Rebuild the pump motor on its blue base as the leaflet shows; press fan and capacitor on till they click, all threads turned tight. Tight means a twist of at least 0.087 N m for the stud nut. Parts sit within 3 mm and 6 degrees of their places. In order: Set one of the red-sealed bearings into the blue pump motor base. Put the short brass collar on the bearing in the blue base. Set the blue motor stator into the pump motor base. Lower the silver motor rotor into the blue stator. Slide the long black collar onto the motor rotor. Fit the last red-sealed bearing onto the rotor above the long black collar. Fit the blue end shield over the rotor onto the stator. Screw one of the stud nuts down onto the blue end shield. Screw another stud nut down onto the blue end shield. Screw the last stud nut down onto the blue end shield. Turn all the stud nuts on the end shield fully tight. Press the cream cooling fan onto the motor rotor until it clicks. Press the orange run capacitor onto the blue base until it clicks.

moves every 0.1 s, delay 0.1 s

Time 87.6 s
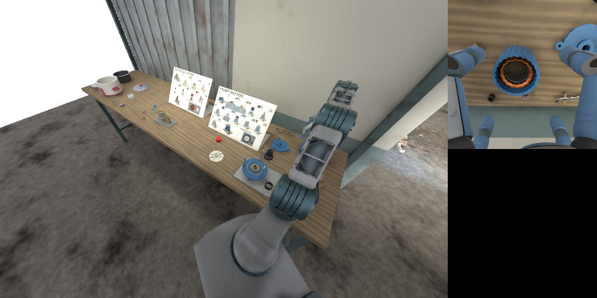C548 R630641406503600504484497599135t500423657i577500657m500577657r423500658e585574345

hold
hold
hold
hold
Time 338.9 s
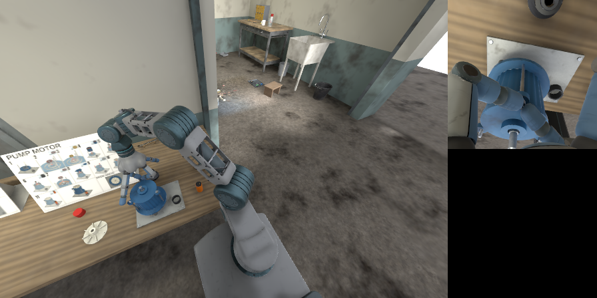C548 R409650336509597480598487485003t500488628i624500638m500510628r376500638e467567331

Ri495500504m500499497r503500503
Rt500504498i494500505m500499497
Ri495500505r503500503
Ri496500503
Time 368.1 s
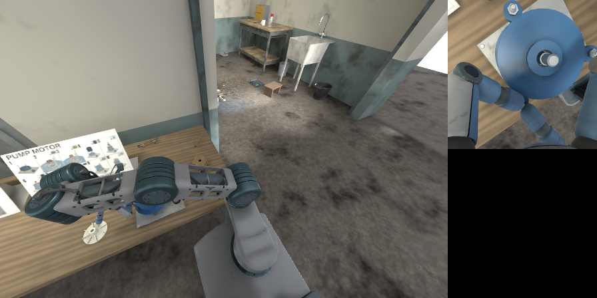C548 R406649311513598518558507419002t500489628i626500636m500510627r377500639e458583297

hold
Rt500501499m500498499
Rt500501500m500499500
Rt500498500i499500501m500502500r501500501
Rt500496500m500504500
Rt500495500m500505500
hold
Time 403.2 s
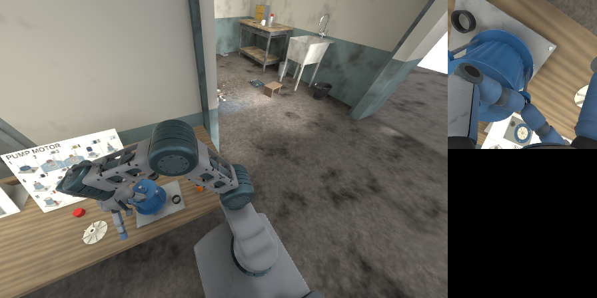C548 R405650311497598519401500483002t500490628i624500638m500511628r379500640e473560304

hold
hold
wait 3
R500499500500514500500
R500499500500529500500
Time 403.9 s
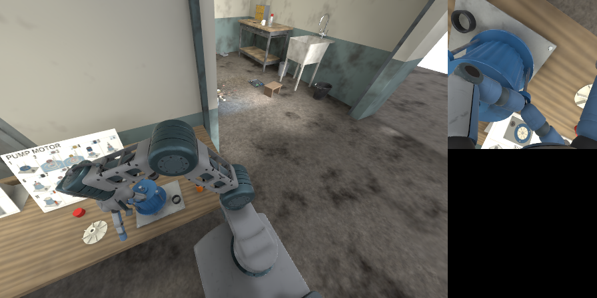C548 R405650311497598519401500483002t500490628i626500636m500511628r374500636e473560304

R500499500500536500500e490510499
R500500500500536501500
R500500500500536501500
R500500500500536500500
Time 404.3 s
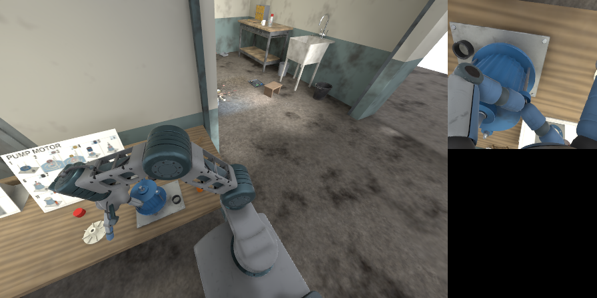C548 R405650311506598518404500529001t500490628i626500636m500511628r374500636e469563303

R500500500500535500500
R500500500500534500500
R500500500500530500500
R500500500500526500500
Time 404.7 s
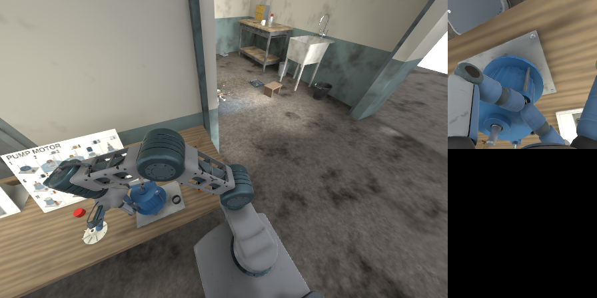C548 R406650311514598513431500573001t500490628i626500636m500511628r374500636e465566304

R501500500500523500500
R501500500500522500500
R501500500500522501500
R501500500500521501500
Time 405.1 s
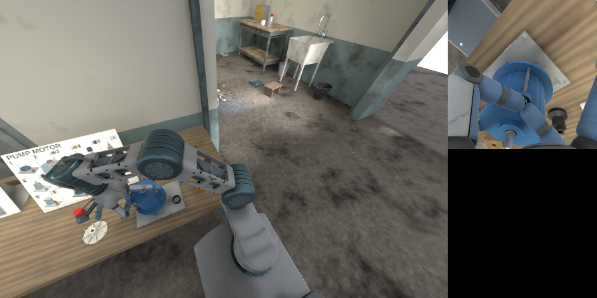C548 R406650310518598508461500592001t500490628i626500636m500511628r374500636e464569307

R501499500500513500500
hold
hold
Rt500507494m500489489r498500498
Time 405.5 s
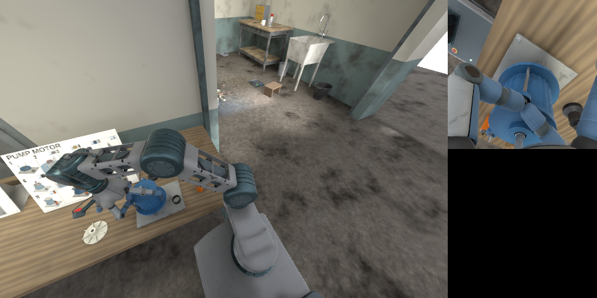C548 R406650310519598504480500598001t500490628i626500636m500511628r374500636e464570309

Rt500502498m500496497r499500499
Rt500499500m500501500r500500501
Rt500496500m500504500r501500501
Rt500494500m500506500
hold
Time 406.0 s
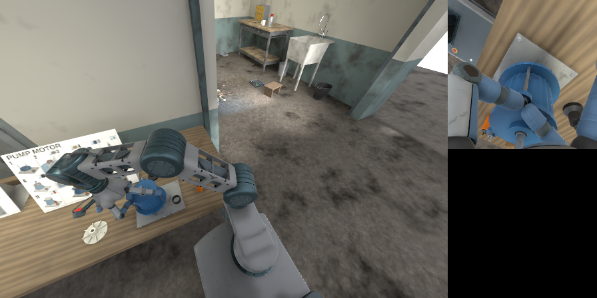C548 R406650310519598504480500598006t500488628i626500636m500513628r374500636e464570309

Ri499500501m500502500r501500501
Rm500500499
Ri499500502r502500502
Rt500500499
hold
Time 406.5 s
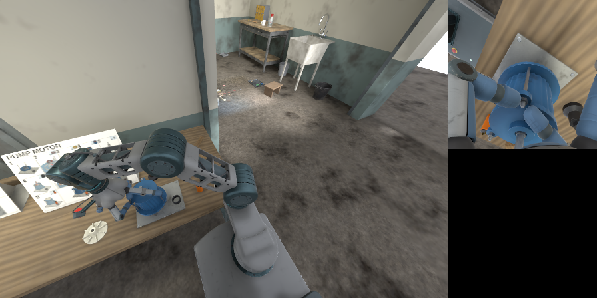C548 R406650310519598504479500598013t500484628i625500637m500516628r374500637e464570309

hold
R500491500
R500482501499501502500
R499475501498501510500
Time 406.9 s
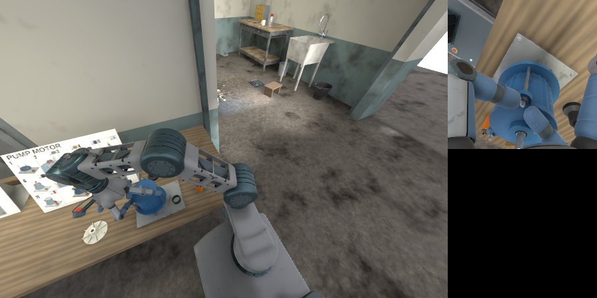C548 R406649310519598504479500598013t500484627i624500638m500516628r376500638e464570309

R502474502496497518500
R507481503496480515500e540487510
R511490505497462507500e526493507
R512497507499451502500e518497506
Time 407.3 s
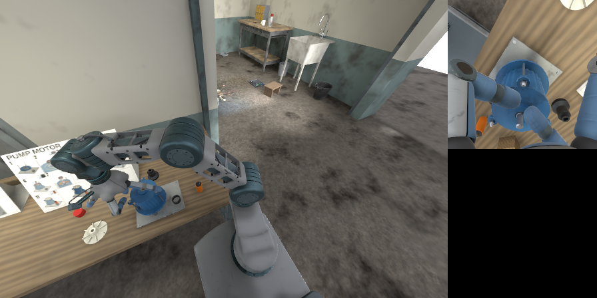C548 R406639311501600501469499595013t500484627i624500638m500516628r376500638e477564312

R514497508500449500500
R516495508501449501500
R514496507501449501500
R514497507501449500500
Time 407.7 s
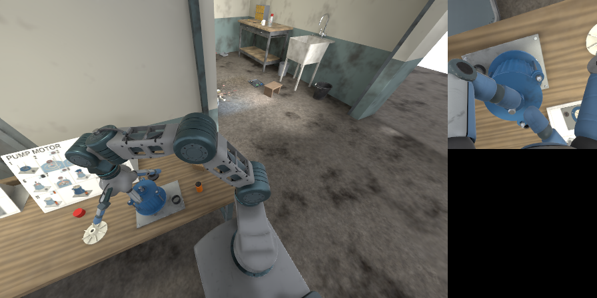C548 R412637314498600500414498551013t500484627i624500638m500516628r376500638e484562314

R516496508501449500500
R516497507502449500500
R515498506502449500500
R515501506502449500500
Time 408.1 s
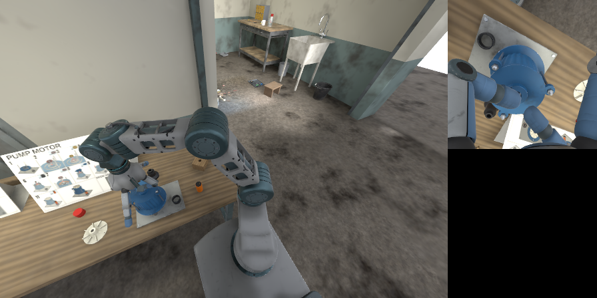C548 R418636317497600500402497479013t500484627i624500638m500516628r376500638e492559315

R515503507502449501500
R515505507502449501500
R514507505502449500500
R513510504503449500500e510500500
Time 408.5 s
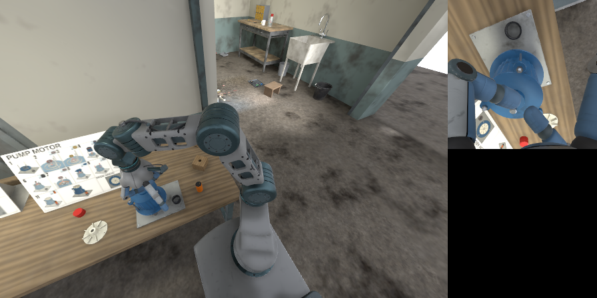C548 R425637320495600500443498418013t500484627i624500638m500516628r376500638e498556316

R511510504503453501500e510503499
R507506503502470500500e507502499
R503502501e501499500
R499501499500498500500
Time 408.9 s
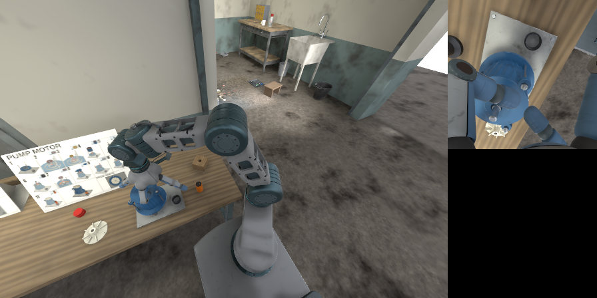C548 R429641322495600501502501400013t500484627i624500638m500516628r376500638e501557316

R499500500
hold
R501502500499494502500
R500506500498481505500
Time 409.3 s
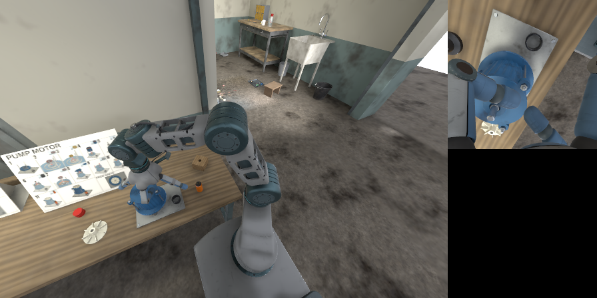C548 R429640321495600501504501400013t500484627i624500638m500516628r376500638e502556316

R501508500497471507500
R501509500497468508500
R501510500498473507500
R501511500498482505500
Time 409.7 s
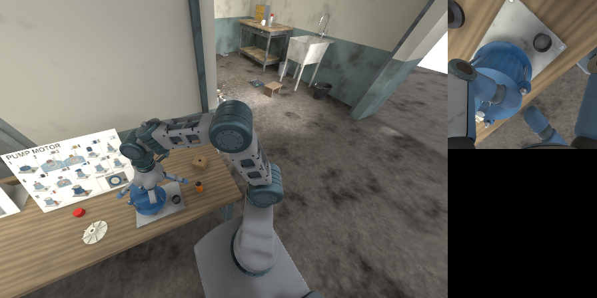C548 R429644321487599494538499408013t500484627i624500638m500516628r376500638e505556318

R501511500499490503500
R500512501
R500509500
R500505500
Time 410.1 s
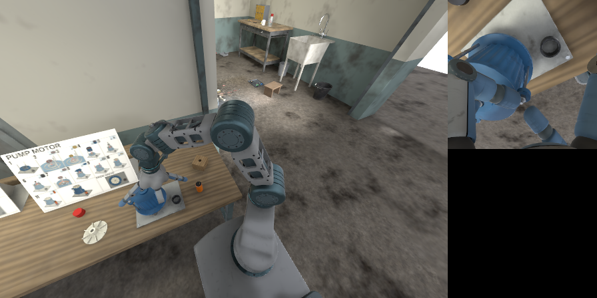C548 R429648321484598490555500416013t500484627i624500638m500516628r376500638e506557319

R500501500
hold
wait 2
R499500499
hold
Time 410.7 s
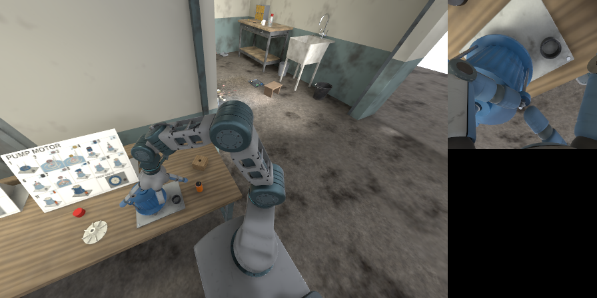C548 R429650321484598490554500416013t500484627i624500638m500516628r376500638e505557319

hold
hold
Rt500505500m500495500
hold
Rt500505500m500495500
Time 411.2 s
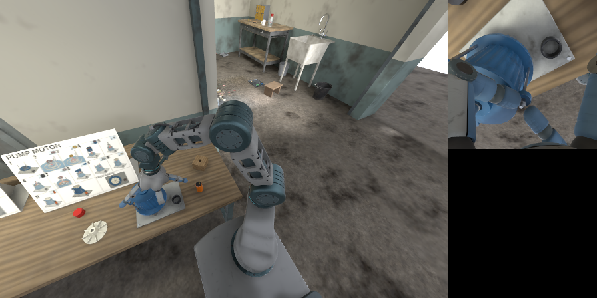C548 R429650321484598490554500416011t500485627i624500638m500515628r376500638e505557319

Rt500505500m500495500
Rt500505500m500495500
Rt500501498i499500501m500497497
Rt500504494i497500503m500492491r503500503
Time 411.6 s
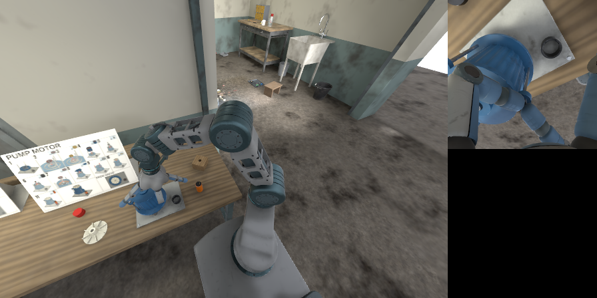C548 R429649321483598490554500416002t500490629i624500638m500511629r376500638e505557319

Rt500508490i493500506m500487485r507500506
Rt500509490i493500506m500486484r507500506
Rt500510491i493500506m500486485r507500506
Ri493500505r507500505
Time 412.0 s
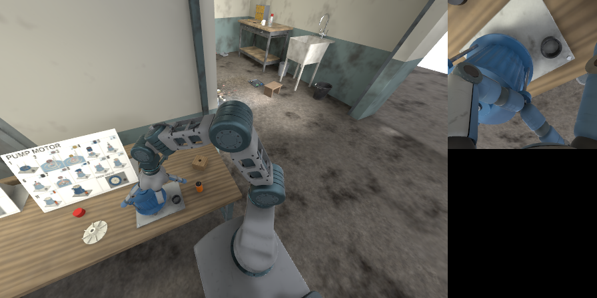C548 R429650321484598490554500416002t500490627i619500643m500510628r381500642e505557319

Ri493500505r507500505
Ri493500505r507500505
Ri493500505r507500505
Ri507500494r493500494
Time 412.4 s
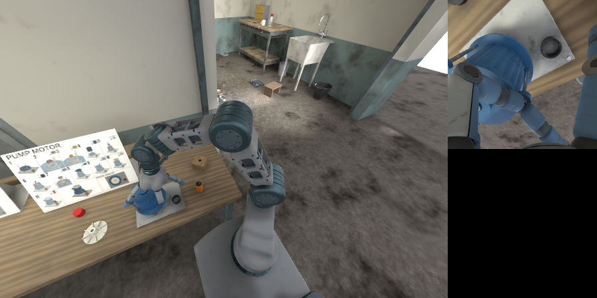C548 R429650321484598490554500416002t500490628i611500649m500510628r389500648e505557319

Ri506500495r493500495
hold
Ri509500492r492500493
Ri510500491r495500495
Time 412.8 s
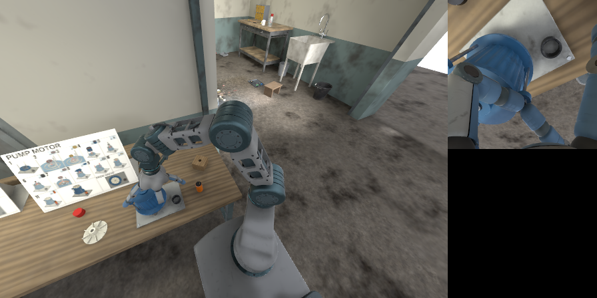C548 R429650321484598490554500416002t500490628i615500645m500510628r384500645e505557319

Ri510500491r495500495
Ri506500495r494500494
hold
hold
